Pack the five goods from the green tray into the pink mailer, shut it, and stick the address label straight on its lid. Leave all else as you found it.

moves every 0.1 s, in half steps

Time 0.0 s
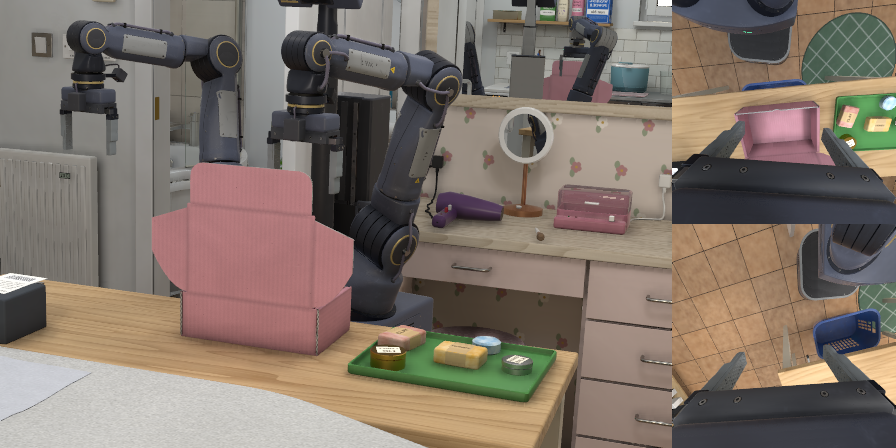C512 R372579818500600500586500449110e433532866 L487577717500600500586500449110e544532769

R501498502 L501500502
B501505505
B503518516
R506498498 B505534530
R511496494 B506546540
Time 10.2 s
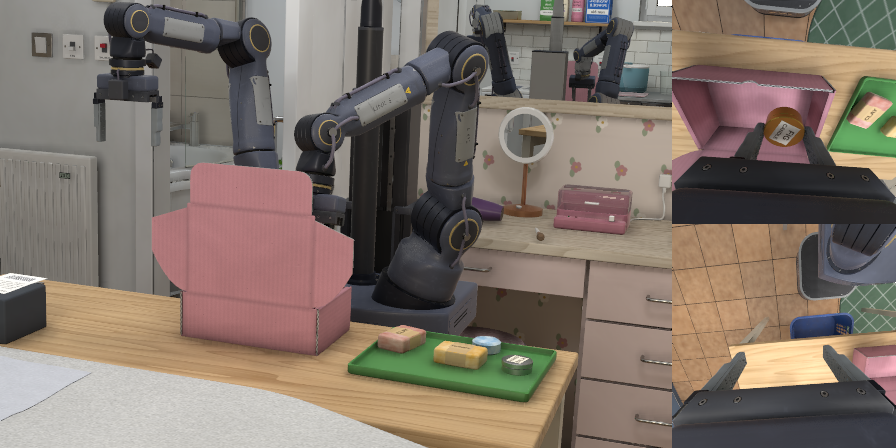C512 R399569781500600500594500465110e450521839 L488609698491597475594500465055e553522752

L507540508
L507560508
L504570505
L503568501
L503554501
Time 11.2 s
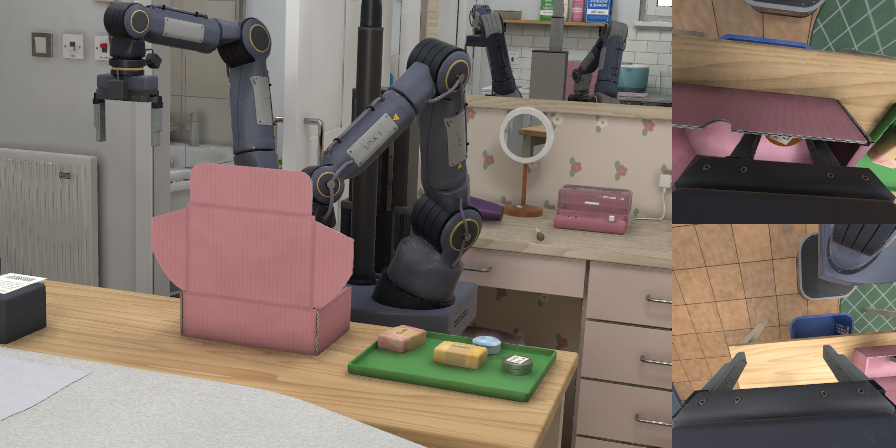C512 R399569781500600500594500465110e450521839 L488631699491597476594500467064e545525746

hold
hold
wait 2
L503472501
L503446501
L501424502500502500500
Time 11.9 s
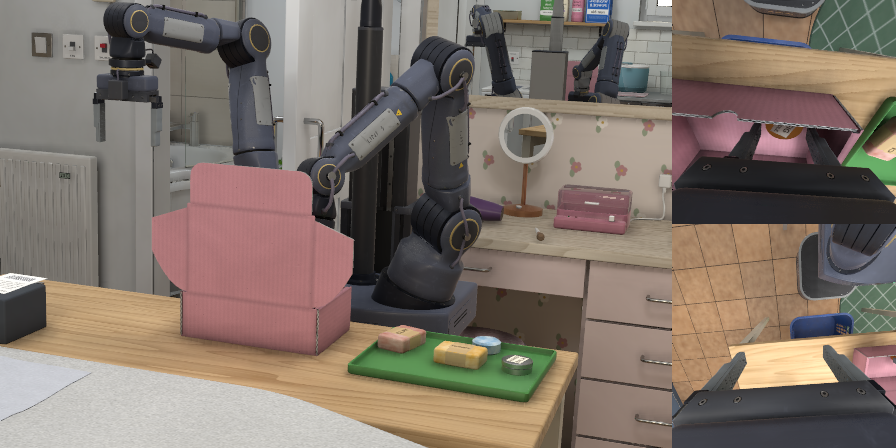C512 R399569781500600500594500466110e450521839 L488626699491597476594501467064e548524748

L504420499500508500500
L506428487500526500500
L513442476500542500503
L521456465500550500500
L530468460500552500500
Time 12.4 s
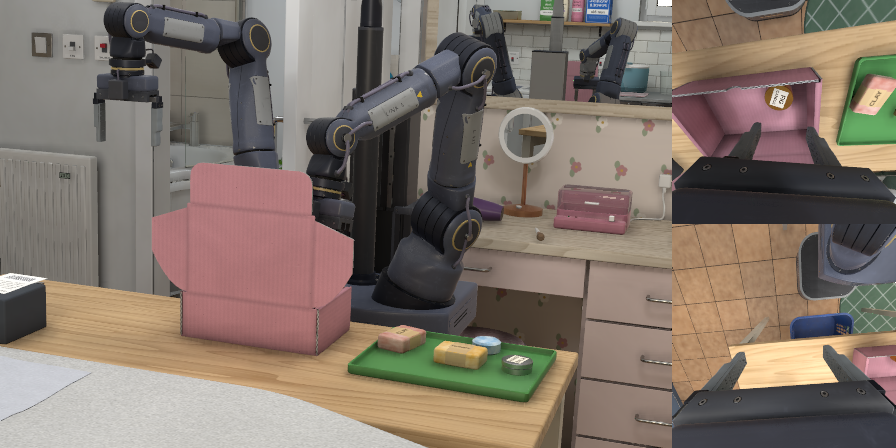C512 R399569781500600500594500465110e450521839 L491609694485597479583501444064e558523750

L543476455500554500500
L554484455498552501500
L571492456498552501500
L583502458500552500500
L596508460500552500500
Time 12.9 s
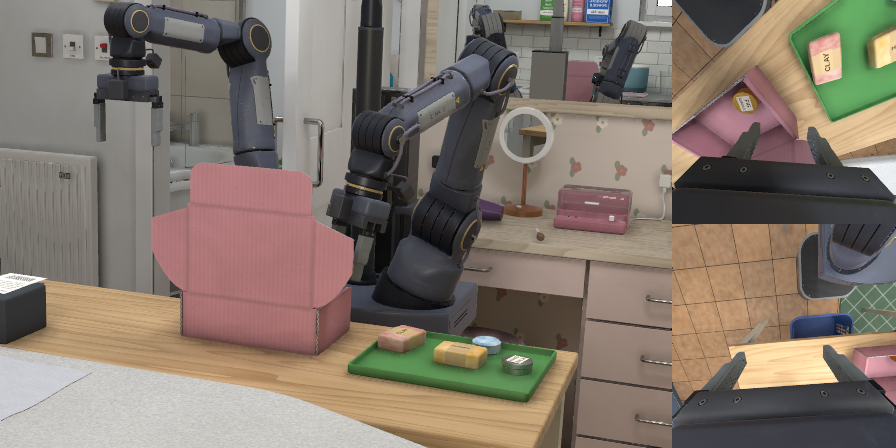C512 R400569781500600500594500465110e450521839 L506606682477597488548501412067e567525747

L609516459498552501500
L614522462498552501500
L616524463499552498500
L608524464499552498500
L601524462497552499500
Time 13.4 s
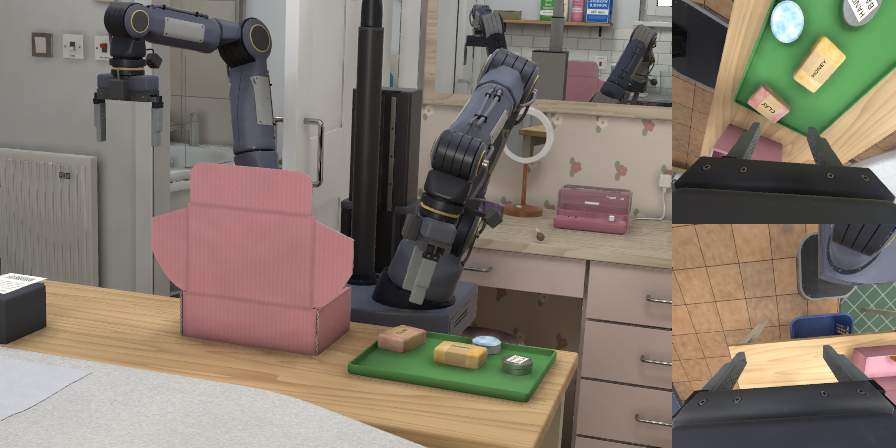C512 R400569781500600500594500465110e450521839 L535611671474596500503501400067e576530741

L592522461498554501500
L578518462500552500500
L562514465500544500500
L546508473499534498500
L527504486497520499500
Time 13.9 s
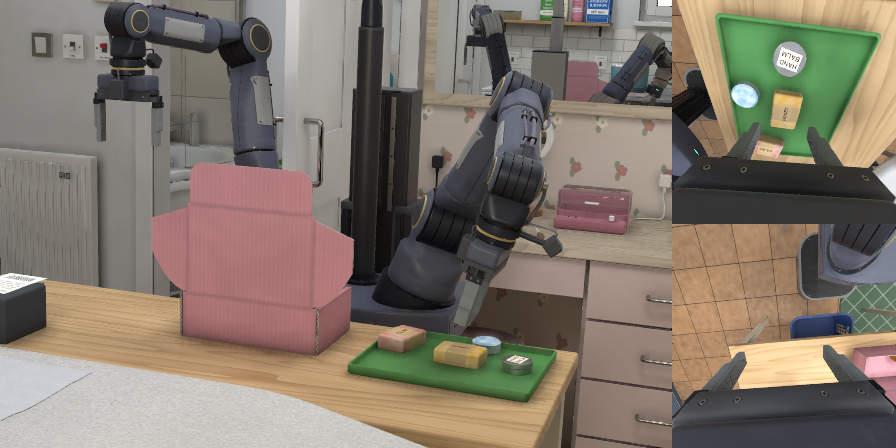C512 R400568781500600500594500465110e451521839 L554616661475596511462500408067e580539730

hold
hold
L499496503500500500500
hold
hold
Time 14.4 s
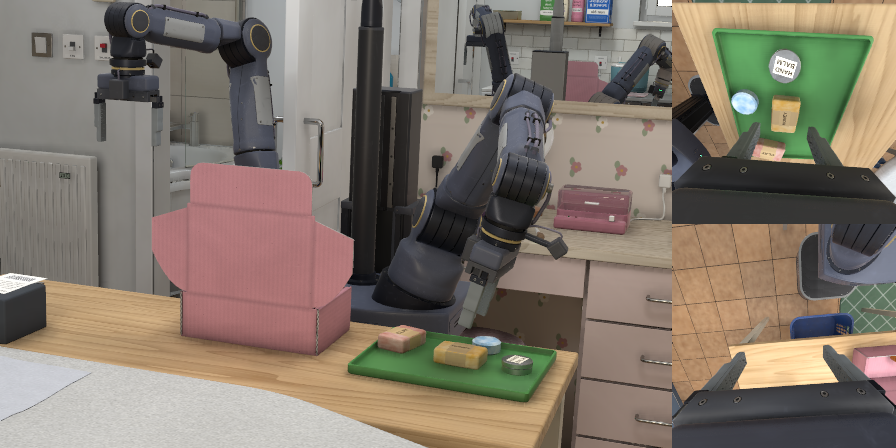C512 R400568781500600500594500465110e451521839 L555616661476596511459500409067e580539730

L492520503
L487544505
L483558506499502498500
L483558506
L486548507
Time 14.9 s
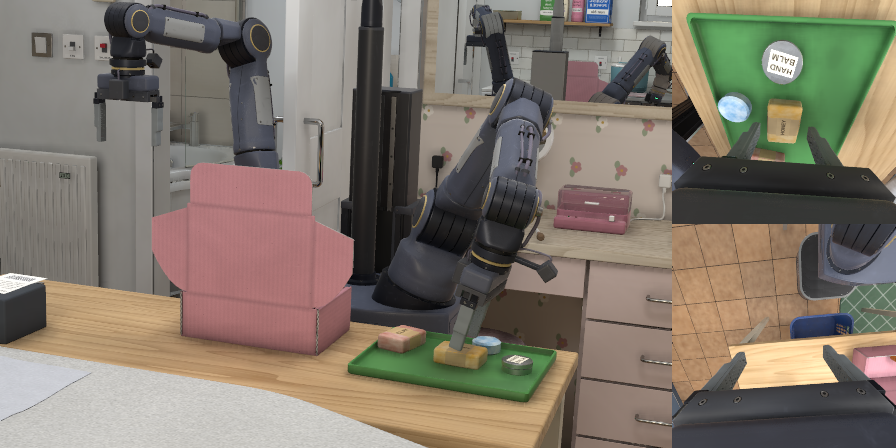C512 R400568781500600500594500465110e451521839 L551627662477597511458500409067e580541727

L492534507
L497516503
L499504503
hold
L501498502500500500478
hold
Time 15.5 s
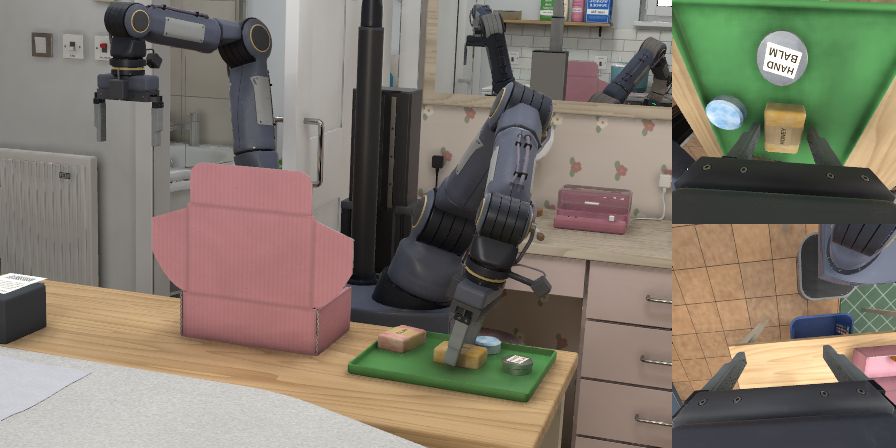C512 R400568781500600500594500465110e451521839 L550632662477597511458500409067e579542726

hold
hold
hold
hold
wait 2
L501478502
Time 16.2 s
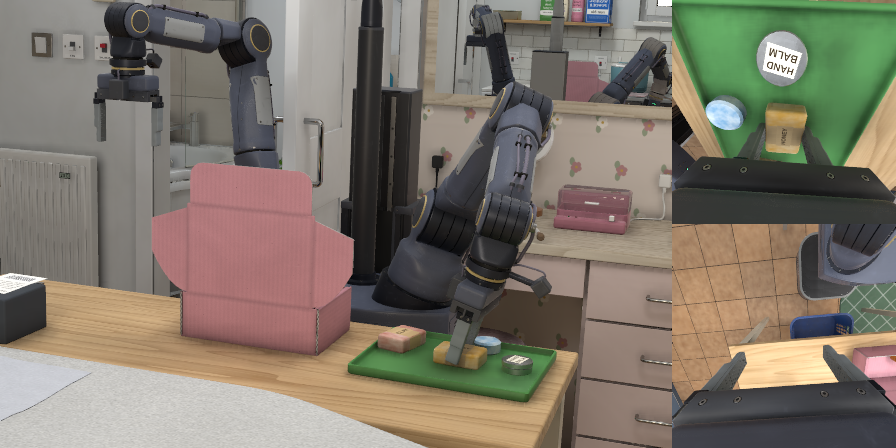C512 R400568781500600500594500465110e451521839 L550632662477597511458500409049e579542725

L497458503500496500500
L483448506500478500500
L468452511500462500500
L452454519500452500500
L439456526500450500500
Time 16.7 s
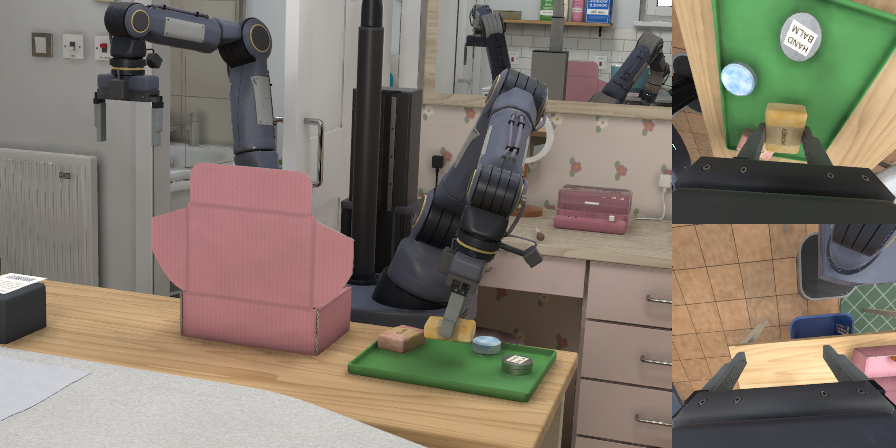C512 R400568781500600500594500465110e451521839 L544621664475597505480500402049e577536732

L427460534500448500500
L423464540500448500500
L417466547500448500500
L409468549501448502500
L400474554501448502500
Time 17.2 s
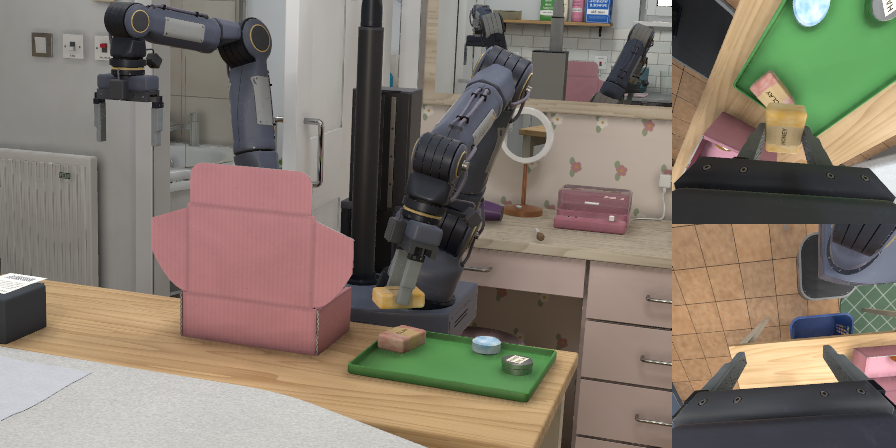C512 R400568781500600500594500465110e451521839 L523612675475597493527500404049e572528744

L397478556500448500500
L394482555500450500500
L390486554501452502500
L390494548501454502500
L386496543500452500500
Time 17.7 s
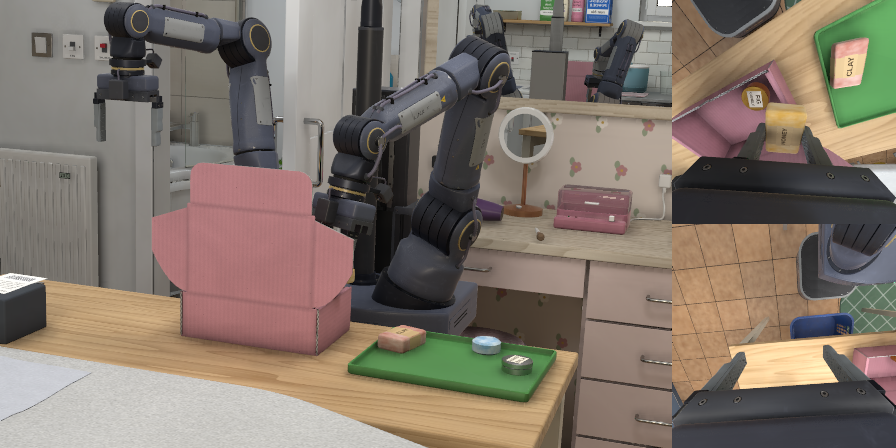C512 R400569781500600500594500465110e450521839 L495608689481597483566500425049e561524748

L384500531500454500500
L381504523501454502500
L384508509499456503500
L390508501498460501500
L411508495500470500500
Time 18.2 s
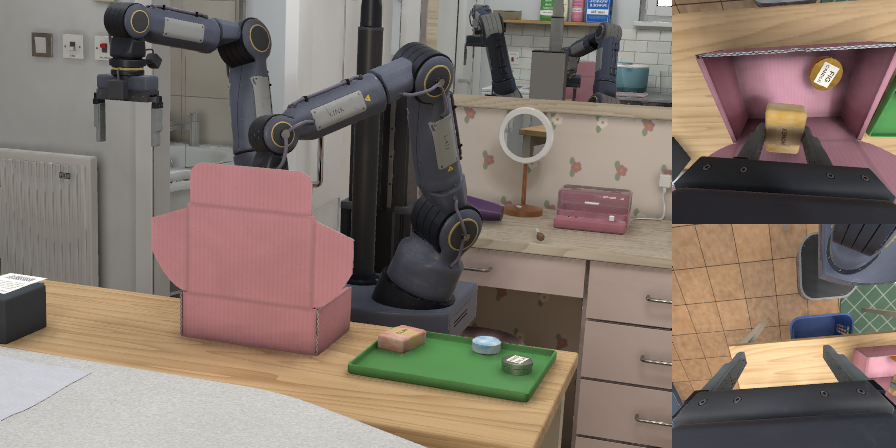C512 R399569781500600500594500465110e451521839 L464610693489597477590500457049e534528745

L443506495501480502500
L473502497499490503500
L494498500
hold
hold
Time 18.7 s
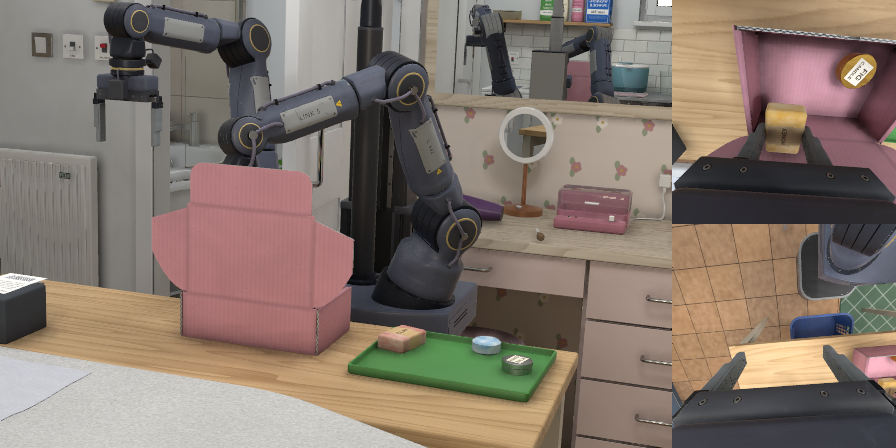C512 R399569781500600500594500465110e451521839 L456611693491597476594500465049e526531744

L503498501500498500500
hold
L503508501
L505528502
L505550502
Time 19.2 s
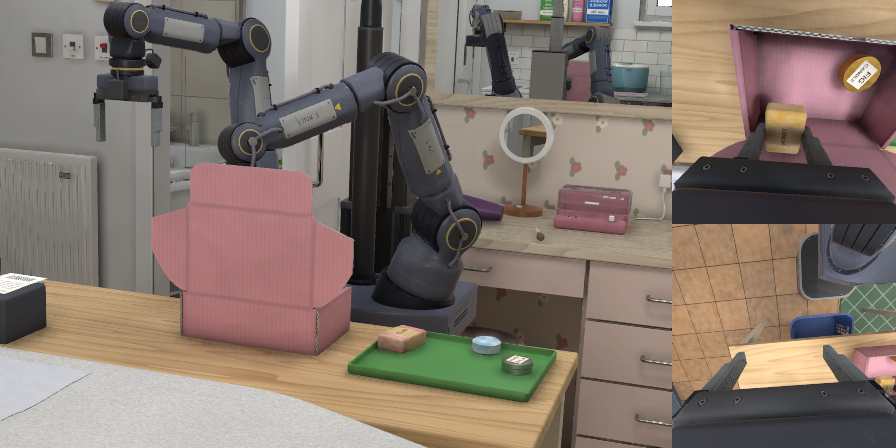C512 R399569781500600500594500465110e451521839 L456615693491597476594500466049e526532744

L505566502
L504568501
L504560501
L503544501
L503532501
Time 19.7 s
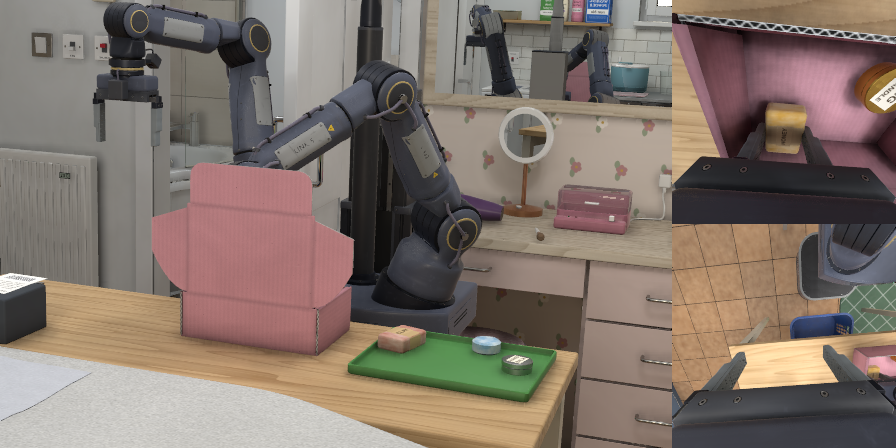C512 R399569781500600500594500465110e451521839 L456630693491597476594500466049e521535741

L503520501500500500510
L503508501500500500509
hold
hold
hold
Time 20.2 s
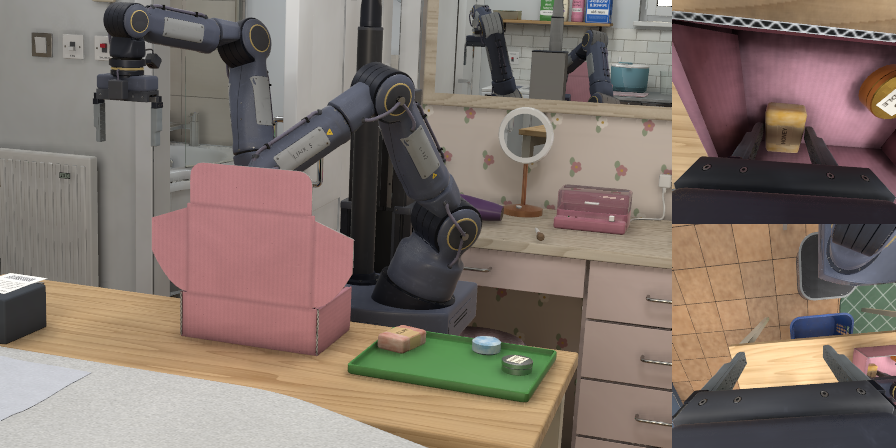C512 R399569781500600500594500465110e451521839 L456632693492597476594500466058e520536741

hold
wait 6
L503474501
L503448501
L503426501
L506426500500500500503
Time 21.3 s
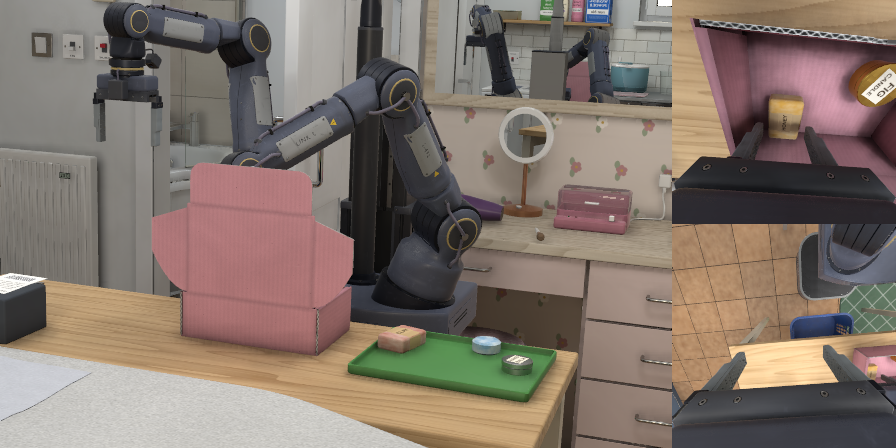C512 R399569781500600500594500465110e451521839 L456623693491597476594500466058e523534743

L518440498500506500500
L539460497500516500504
L575472490500522500500
L603476485500528500500
L620480479500530500500
